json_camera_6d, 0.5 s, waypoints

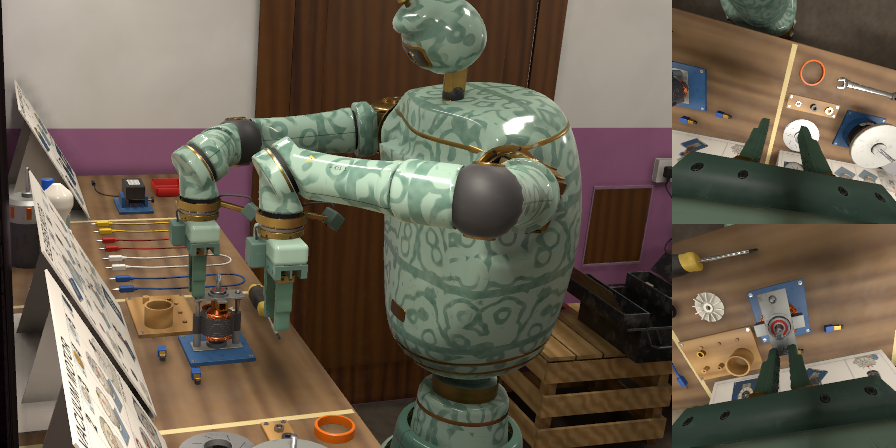R -229 103 1525, -7 96 29, 34 29 -89, 14. L -84 128 1303, -7 95 29, 34 29 -89, 41. Base. Camera 682, 7 -95 -30
{"right": {"position": [-0.229, 0.103, 1.525], "rotation": [0.938, -0.035, 0.345, 0.340, 0.293, -0.894], "gripper": 0.014}, "left": {"position": [-0.084, 0.128, 1.303], "rotation": [0.938, -0.040, 0.346, 0.342, 0.294, -0.893], "gripper": 0.041}, "base": [0.000, 0.000, 0.000]}

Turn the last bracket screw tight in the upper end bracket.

{"right": {"position": [-0.225, 0.107, 1.515], "rotation": [0.939, -0.030, 0.343, 0.335, 0.299, -0.893], "gripper": 0.012}, "left": {"position": [-0.084, 0.127, 1.304], "rotation": [0.938, -0.040, 0.346, 0.342, 0.293, -0.893], "gripper": 0.041}, "base": [0.000, 0.000, -0.003]}
